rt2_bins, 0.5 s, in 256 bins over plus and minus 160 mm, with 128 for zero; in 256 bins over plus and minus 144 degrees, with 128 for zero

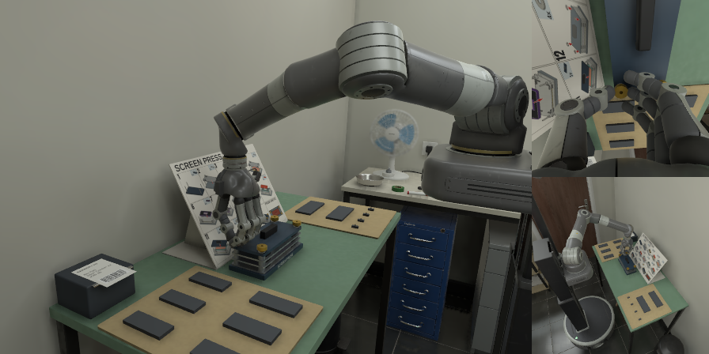R 579 204 99, -3 1 -100, -99 15 3, 20, tips 0 -21 175, 30 14 176, 0 22 178, -30 14 176. Base. Camera 89 968 481, 46 -85 -24, -88 -48 2

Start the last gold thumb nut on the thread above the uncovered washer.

0 128 127 129 128 128 112 247 128 128 128 128 128 128 128 128 128 128 128 128 128 128 128
